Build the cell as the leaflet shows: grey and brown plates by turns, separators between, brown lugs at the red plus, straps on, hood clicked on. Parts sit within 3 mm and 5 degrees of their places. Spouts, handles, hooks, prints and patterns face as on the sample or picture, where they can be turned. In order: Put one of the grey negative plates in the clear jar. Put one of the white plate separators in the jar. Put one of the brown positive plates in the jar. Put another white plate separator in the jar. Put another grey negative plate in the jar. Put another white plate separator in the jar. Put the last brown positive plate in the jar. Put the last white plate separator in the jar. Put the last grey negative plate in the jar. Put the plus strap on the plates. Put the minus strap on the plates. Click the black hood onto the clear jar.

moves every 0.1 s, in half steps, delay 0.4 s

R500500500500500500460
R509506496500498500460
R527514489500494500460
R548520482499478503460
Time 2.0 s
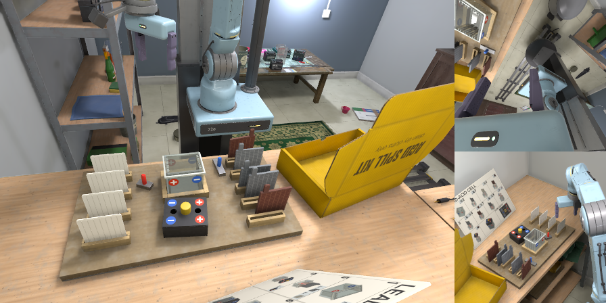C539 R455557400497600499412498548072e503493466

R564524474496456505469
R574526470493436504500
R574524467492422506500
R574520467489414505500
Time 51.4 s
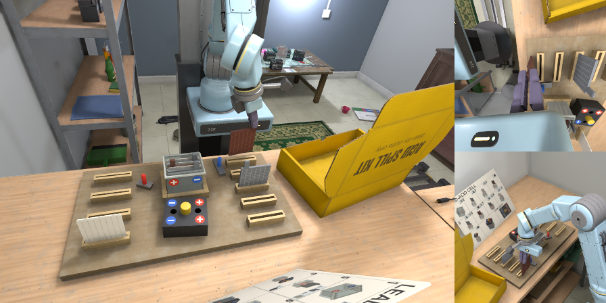C539 R524591394528595513542500409004e500497454

R455464477500408500500
R452470475500410500500
R452476475500412500500
R450478473499412498500
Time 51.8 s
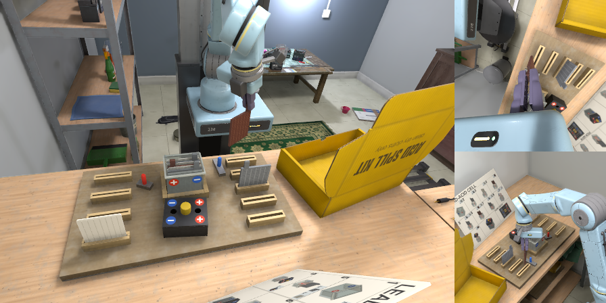C539 R518578392518595525581500441004e498498453

R448482470499410498500
R445484469498410501500
R447488468498408501500
R449490467499410498500e479498505
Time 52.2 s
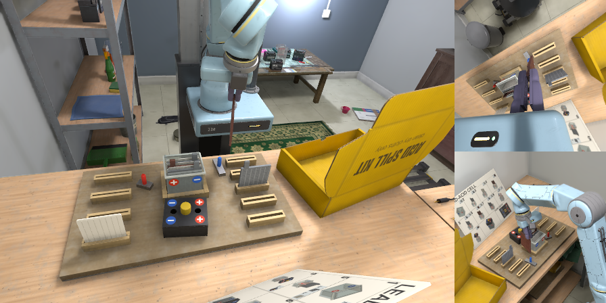C539 R508571386498595531600500506004e496500448

R448492465499410498500
R445494465500410500500
R449498467498414501500
R448502465499418498500
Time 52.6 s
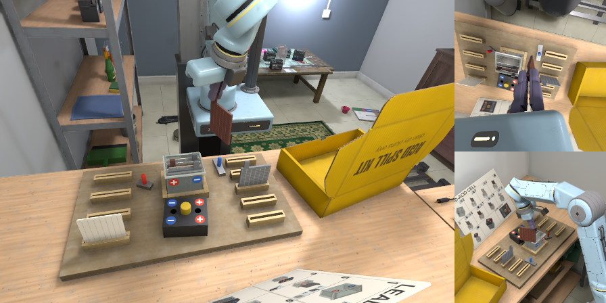C539 R496567379479595523573500568004e493501446

R449508467499434498500
R454514468500454500500
R468520478500474500500
R482520488500488500500
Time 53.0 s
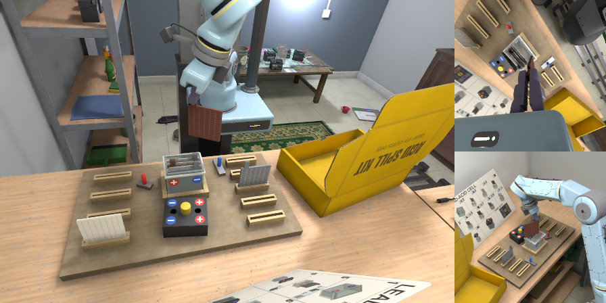C539 R484566372469595505514500599004e489500448

R493512497
hold
hold
hold
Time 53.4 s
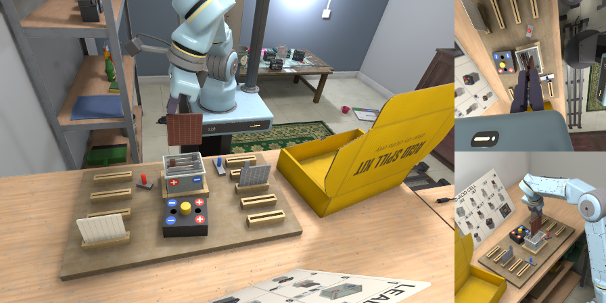C539 R475570365470595493477500597004e483502448

R500510500499500498500
R500520500
R500524500497500499500
R500524500
R501526502
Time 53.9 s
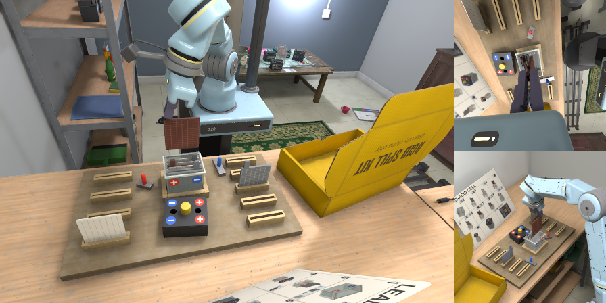C539 R474571365470595493476500597004e483502447

R500528500
R500536500
R500546500e486514483
R500556500
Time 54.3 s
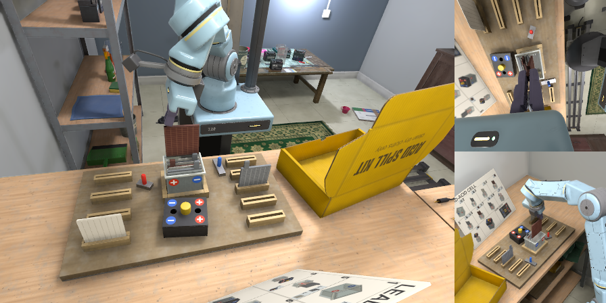C539 R474576365470595491475501597004e482502446

R500560500
R501554502
R500544500
R500528500
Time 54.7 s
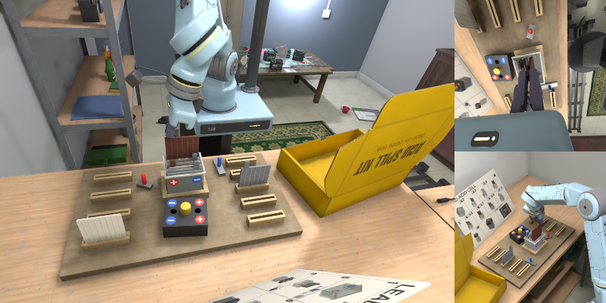C539 R474585365470595491475501597004e481504444

R500516500502500499510
R500506500500500500507
hold
hold
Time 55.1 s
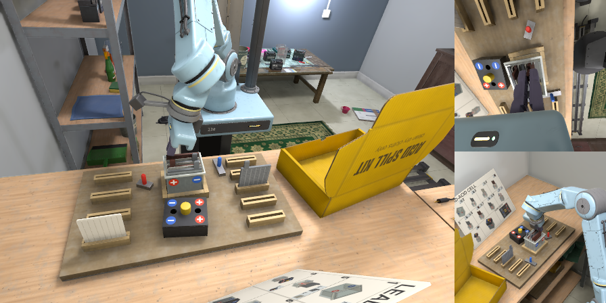C539 R474597365470595491476501597004e479508439

hold
hold
R499484503
R497470499
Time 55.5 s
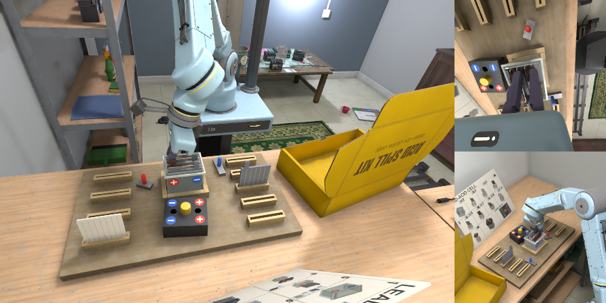C539 R474599365470595491475501597013e479508438

R488466482
R475470459
R459478436499500503500
R451484420496500505500
R445494407496500505500
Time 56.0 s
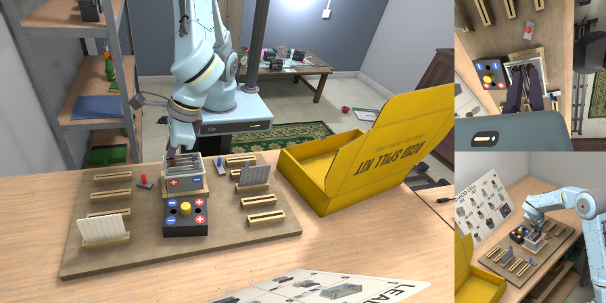C539 R473595364470595491475501597013e479507440

R443498408496500505500
R444506413494500506500
R449512417494500506500
R456520428
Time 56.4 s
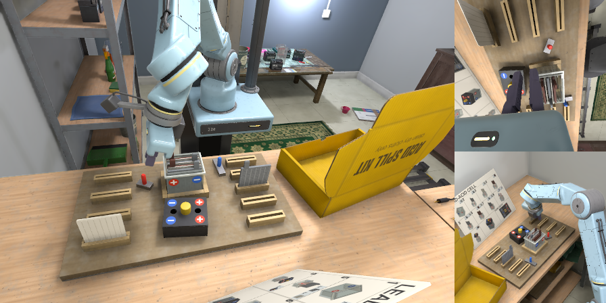C539 R464590349468594490475502597013e477513433

R466524443497500502500
R478524467
R489524483
R497514492
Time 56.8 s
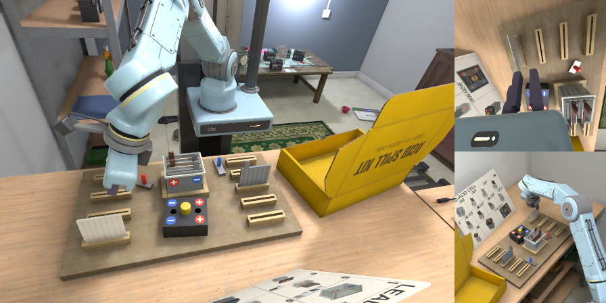C539 R452592330465593487476504597013e474528418

hold
hold
R500500500
R500502500
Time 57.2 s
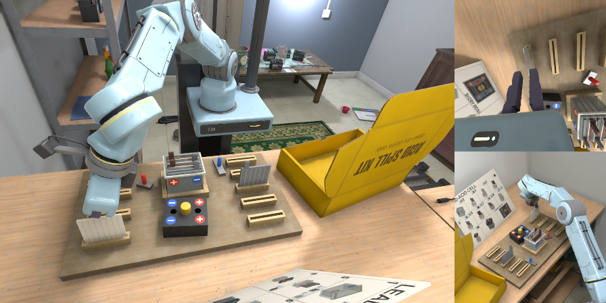C539 R448597324464592486476505597013e473538411

R500512500501498502500
R500522500
R501524497
R501518494
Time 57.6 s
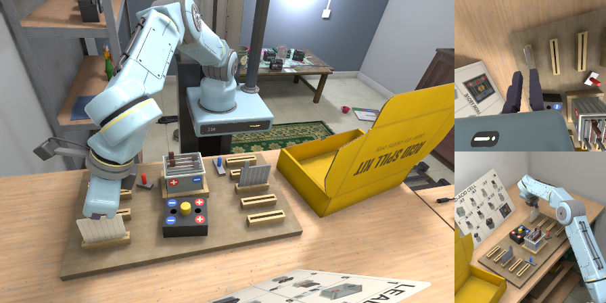C539 R448597323464592486475505597013e473538411

hold
hold
hold
R500500500500500500487
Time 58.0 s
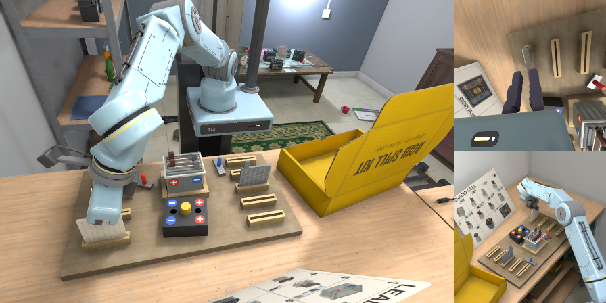C539 R448601323464592486475504597013e473539410

hold
hold
hold
hold
hold
